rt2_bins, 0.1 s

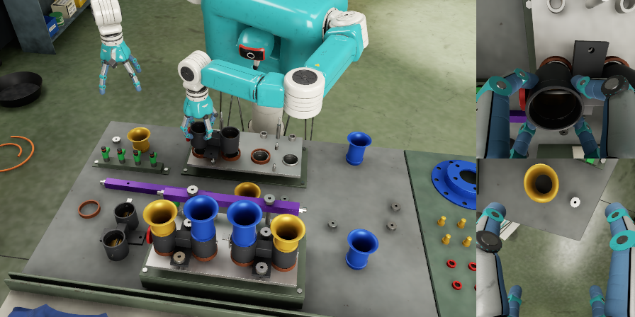R 451 -248 220, 1 0 -100, 2 -100 0, 126, tips 0 -73 123, 72 0 123, 0 72 123, -72 0 123. L 416 27 133, -1 0 -100, -96 29 1, 48, tips 0 31 122, 33 0 122, 0 -31 122, -29 0 122. Base. Camera 1107 670 916, -58 -43 -69, -59 80 0

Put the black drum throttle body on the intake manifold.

0 128 128 128 128 128 128 0 128 128 128 128 128 128 128 128 128 128 128 128 127 129 127 128 128 130 187 128 128 128 128 128 128 128 128 128 128 128 128 128 128 128
